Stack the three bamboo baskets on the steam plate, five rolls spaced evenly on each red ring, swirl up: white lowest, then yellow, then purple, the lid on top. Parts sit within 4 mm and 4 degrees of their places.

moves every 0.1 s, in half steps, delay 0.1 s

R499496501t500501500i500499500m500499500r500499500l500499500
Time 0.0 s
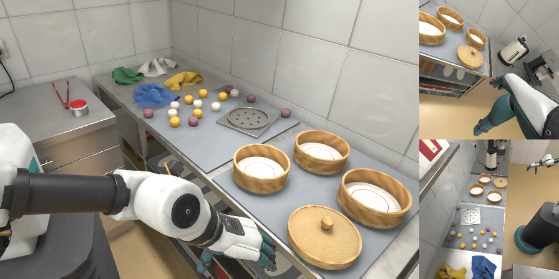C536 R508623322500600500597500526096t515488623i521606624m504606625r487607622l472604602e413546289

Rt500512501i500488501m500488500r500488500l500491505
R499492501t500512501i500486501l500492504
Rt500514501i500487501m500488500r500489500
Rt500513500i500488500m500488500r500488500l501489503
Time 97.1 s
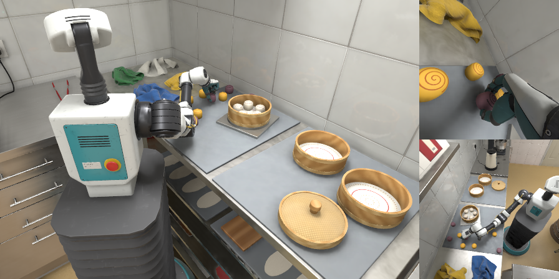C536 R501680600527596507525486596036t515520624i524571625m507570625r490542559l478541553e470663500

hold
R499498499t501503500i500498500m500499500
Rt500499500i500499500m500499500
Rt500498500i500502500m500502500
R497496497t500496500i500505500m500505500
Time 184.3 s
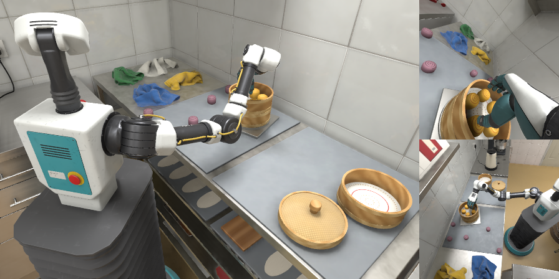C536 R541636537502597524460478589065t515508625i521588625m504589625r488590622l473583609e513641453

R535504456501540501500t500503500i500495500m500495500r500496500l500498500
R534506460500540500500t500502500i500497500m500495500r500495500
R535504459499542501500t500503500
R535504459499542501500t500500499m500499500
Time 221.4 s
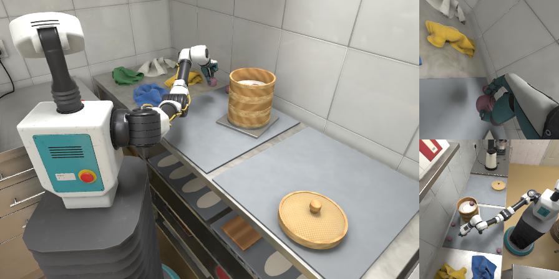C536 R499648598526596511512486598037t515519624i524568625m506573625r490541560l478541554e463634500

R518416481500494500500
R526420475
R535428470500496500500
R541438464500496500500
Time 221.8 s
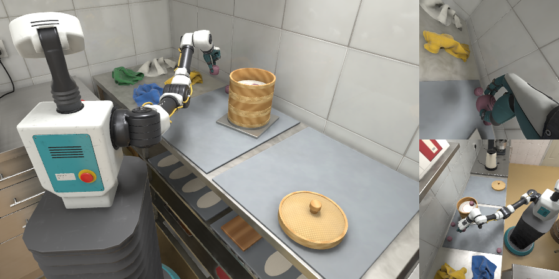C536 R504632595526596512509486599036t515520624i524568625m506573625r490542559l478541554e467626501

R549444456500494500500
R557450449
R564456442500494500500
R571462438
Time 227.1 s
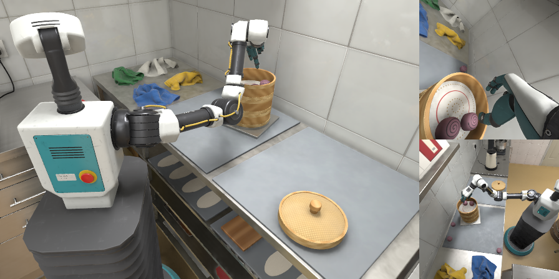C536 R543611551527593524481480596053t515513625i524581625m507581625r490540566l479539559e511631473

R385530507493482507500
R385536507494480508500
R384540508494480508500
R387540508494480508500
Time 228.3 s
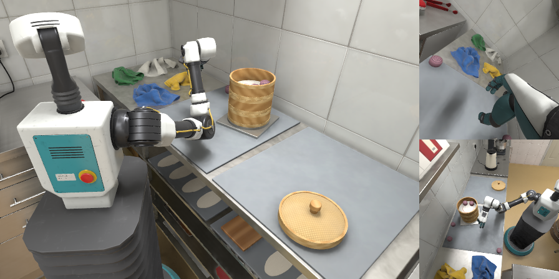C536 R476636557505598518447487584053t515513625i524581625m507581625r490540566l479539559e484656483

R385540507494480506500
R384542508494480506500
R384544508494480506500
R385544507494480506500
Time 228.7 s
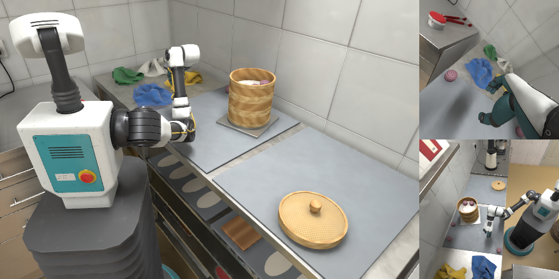C536 R457644559500599515438488578053t515513625i524581625m507581625r490540566l479539559e470661486

R388546507493480504500
R394552507493480504500
R401558506493480504500
R411562505493482504500
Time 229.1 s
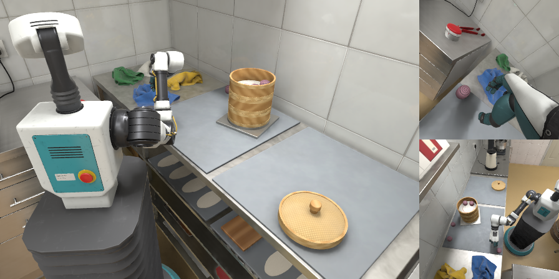C536 R435654560495599510429490569053t515513625i524581625m507581625r490540566l479539559e450664487

R429562504494488503500
R448562503496492501500
R469560499497496500500
R484548498
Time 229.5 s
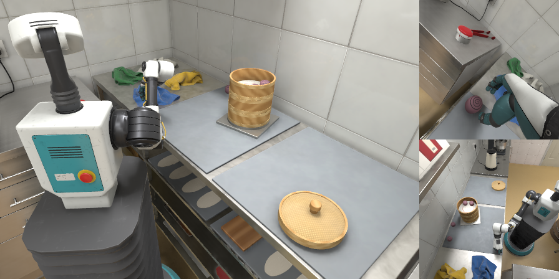C536 R422668561493600505423491563053t515513625i524581625m507581625r490540566l479539559e438669483

R494528497
R496510498
hold
R497498497
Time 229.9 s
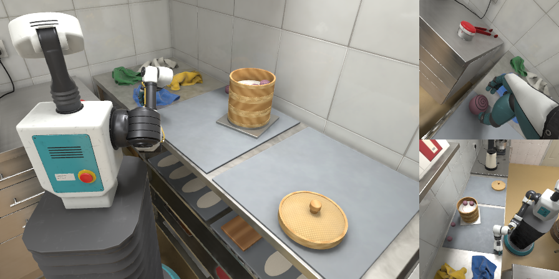C536 R421673561493600505423491563053t515513625i524581625m507581625r490540566l479539559e437670481

hold
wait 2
R497508497500498500500t500497500i500503500m500503500
R497522497
R497536497501498499500
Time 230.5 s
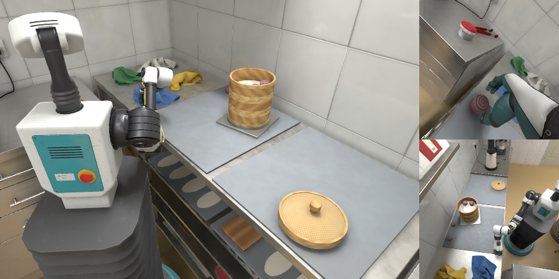C536 R421675561493600505423492563057t515511625i524583626m507583625r490540566l479539559e437671480

R497536497
R497532497
R497520497
R499510499
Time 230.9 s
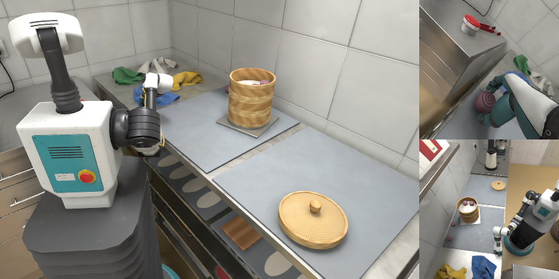C536 R421681561493600506422491562059t515510625i524584625m507584625r490540566l479539559e437674477

hold
hold
hold
R497498497t500505500i500495500m500495500
R497500497
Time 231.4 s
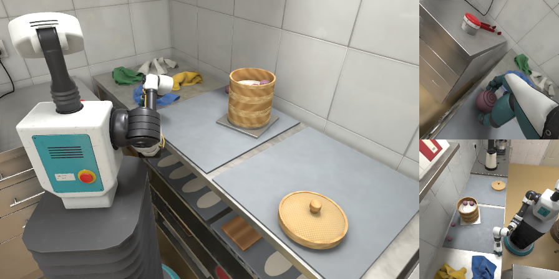C536 R421682561494600506422491562057t515511625i524583626m507583625r490540566l479539559e437674477

Rt500505500i500495500m500495500
Rt500504500i500495500m500495500
Rt500504500i500495500m500495500
Rt500504500i500495500m500495500
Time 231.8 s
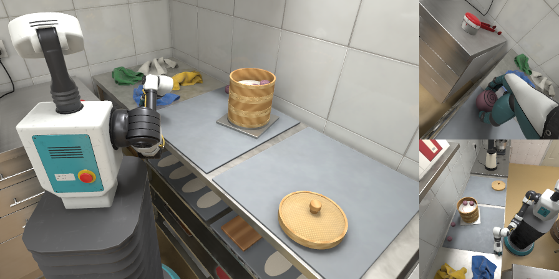C536 R421683561494600506422491562046t515516625i524577626m507577625r490540566l479539559e437674477

Rt500499500i500499500m500495500
Rt500503500i500499500m500499500
Rt500507499i500497499m500498499r500501498l500500498
R499494499t501508499r500500497
R499484499t501508499i499496499m499497499r500500497l500500497
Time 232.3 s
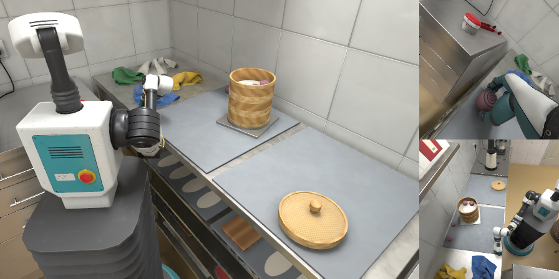C536 R421683561494600506422491562042t515517625i524575625m507574625r490540565l479539558e437674477

R500472497r500500497
R511464495r500500497l501501498
R527460494t500506499i500496500r500500497l501501498
R553452492500502500500
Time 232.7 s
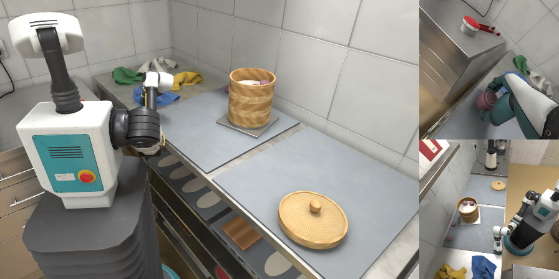C536 R423677561494600506422491562041t515518624i523574625m506573625r490540561l479540555e439673479

R574442488501504501500
R590436484503508500500r499501499l500501499
R595432484503510500500
R598430484503514500500t500506499i500496499m501497499r500501499
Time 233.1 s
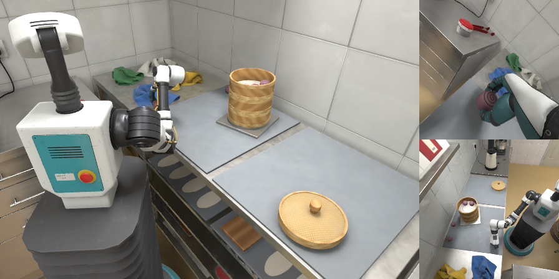C536 R437668559494600507425490565039t515519624i524574625m506573625r490541559l479541554e451672481

R598432484504514502500
R601432484504514502500
R601432484504514502500
R599432483504514502500
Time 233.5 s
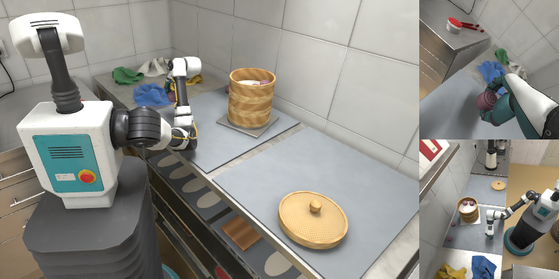C536 R457655556494599510431488571038t514519624i524573625m507572625r490541559l479541553e472667481

R599432483504514502500
R599432483504512502500
R599432483504512502500
R598434484503514503500
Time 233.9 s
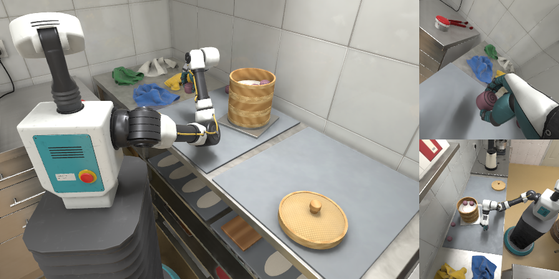C536 R480641553494599514439485578038t514520624i524573625m507572625r490541559l479541553e498654475

R599432486503514503500
R598432484501514501500t502505500i499497500
R599430483503512500500
R599432483500512500500
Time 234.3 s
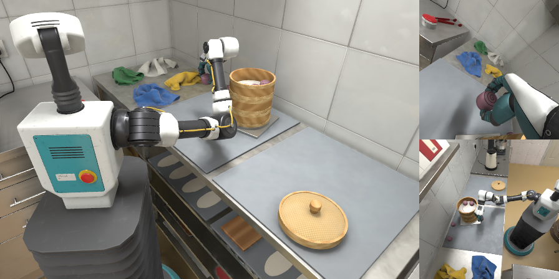C536 R497630551493599516446483582037t515520624i524572625m507572625r490541559l479541553e508645471

R601434484500512500500t500506499i500496499m499497500
R601438484496512498500
R599446486493510498500
R589462487490508498500
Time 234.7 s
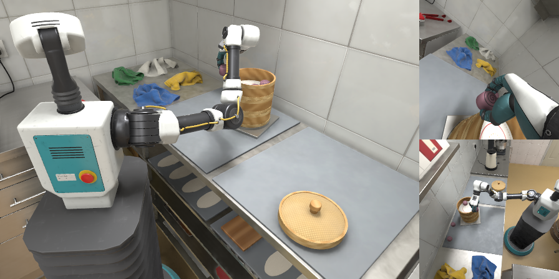C536 R520617548494599514453485587036t515520624i524572625m506571625r490541559l479541553e512630472

R577478488490506498500
R557502490492502497500
R540520493494500497500
R521532494497500497500
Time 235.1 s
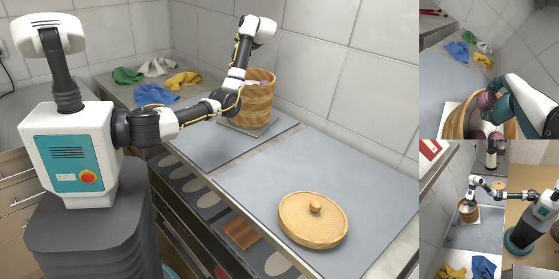C536 R533617546495599509454490588036t515520624i524572625m506571625r490541559l479541553e510623476

R509532495497502497500
R499520496
hold
hold
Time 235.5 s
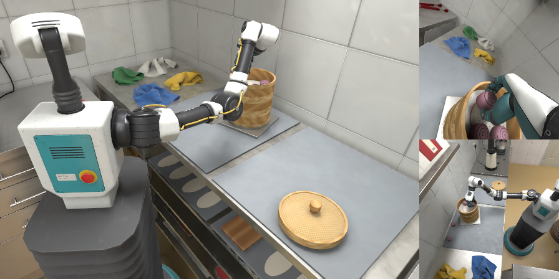C536 R534622545496600507455492589036t515520624i524572625m506571625r490541559l479541553e512626474

hold
hold
R497508497
R497522497
R499544496
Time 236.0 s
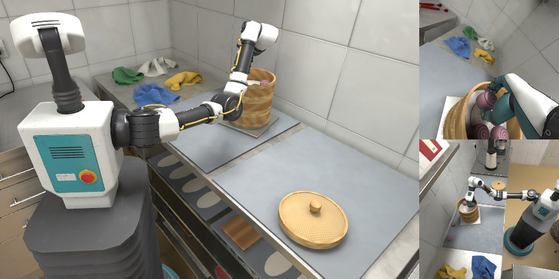C536 R534622546496600508455491589036t515521624i524572625m506571625r490541559l479541553e512626473

R499556496
R496556496
R496544496
R497530497
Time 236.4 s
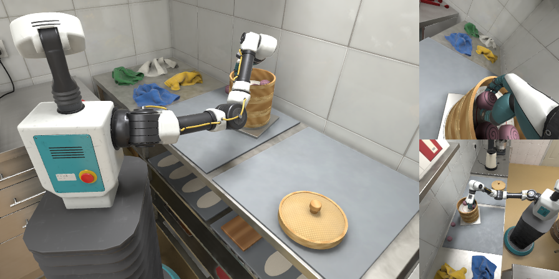C536 R534634546496600507455492589036t515521624i524572625m506571625r490541559l479541553e516633465

R496520498
R497508497
hold
hold
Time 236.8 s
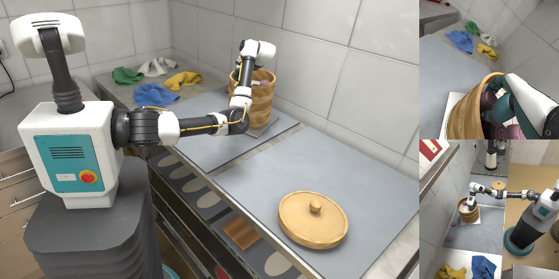C536 R534638546496600507455492589036t515521624i524572625m506571625r490541559l479541553e517635463

hold
R497498497t500504500i499497500
R496500498t500501500i500499500m500499500
Rt500499500i500501500m500501500
